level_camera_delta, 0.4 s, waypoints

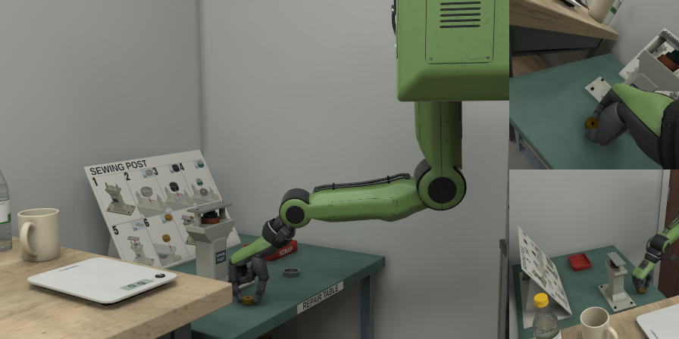R -22 468 1353, 0 100 0, -93 0 37, 11, tips 15 29 124, 15 65 125, 7 45 63, -10 42 56. Base. Camera 1265, 0 14 99, 100 2 0

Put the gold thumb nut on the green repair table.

R500502500500500500489t500504499i501496499m500500500r500500500
